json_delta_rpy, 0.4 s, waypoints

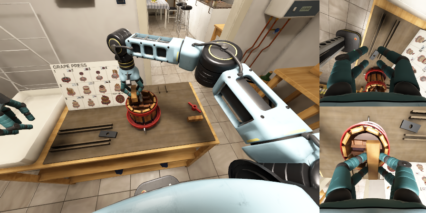R 532 13 1094, -2 -1 -100, 6 100 -1, 20, tips 19 -17 130, 19 19 131, -19 19 131, -19 -17 131. L 403 381 1151, 0 0 -100, 97 24 0, 20, tips 19 18 131, 19 -18 131, -19 -18 131, -19 17 131. Base. Camera 127 -14 1463, 60 -16 -79, -25 -97 0

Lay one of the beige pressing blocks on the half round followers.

{"right": {"position": {"x": 4.2, "y": 6.2, "z": -27.8}, "rotation": {"roll": 0.2, "pitch": -1.0, "yaw": -3.5}, "grip": 0.05, "thumb": {"thumb_x": 0.0, "thumb_y": 14.9, "thumb_z": -6.1}, "index": {"index_x": 0.0, "index_y": -24.1, "index_z": -10.6}, "middle": {"middle_x": 0.0, "middle_y": -24.0, "middle_z": -10.6}, "ring": {"ring_x": 0.0, "ring_y": 23.0, "ring_z": -10.5}}, "left": {"position": {"x": 0.1, "y": -1.7, "z": 0.5}, "index": {"index_x": 0.0, "index_y": 0.3, "index_z": -0.1}, "middle": {"middle_x": 0.0, "middle_y": 0.2, "middle_z": 0.1}, "ring": {"ring_x": 0.0, "ring_y": 0.0, "ring_z": -0.1}}}
